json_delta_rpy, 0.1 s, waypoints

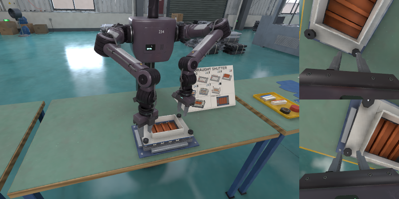R 605 -175 914, 0 0 -100, -42 91 0, 38. L 495 69 913, 0 0 -100, -94 -34 0, 38. Base. Camera 1129 -311 1449, -81 23 -54, 26 97 3

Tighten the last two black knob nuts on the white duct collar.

{"right": {"position": {"x": -73.8, "y": -1.7, "z": 7.4}, "rotation": {"roll": 0.0, "pitch": -0.1, "yaw": 15.0}}, "left": {"position": {"x": 89.2, "y": -1.4, "z": 6.2}, "rotation": {"roll": 0.2, "pitch": 0.0, "yaw": 17.4}}, "base": {"forward": 0.0, "left": -0.4, "turn_left": 0.0}}
